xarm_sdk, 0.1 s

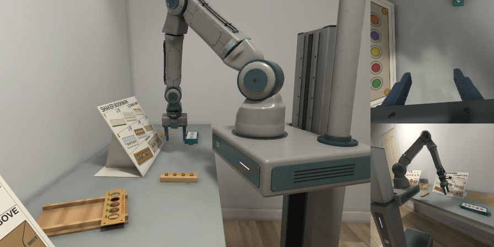R 253 -403 79, -7 -30 -95, -97 24 0, 68. Base. Camera 425 633 362, -20 -96 -20, -98 21 -3
arm.set_servo_cartesian([253.4, -403.2, 79.4, -179.8, -17.9, -103.6])
arm.set_gripper_position(527)
base.move(0.0, 0.0, 0.0)

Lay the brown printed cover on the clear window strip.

arm.set_servo_cartesian([287.1, -345.3, 80.8, -180.0, -17.7, -102.6])
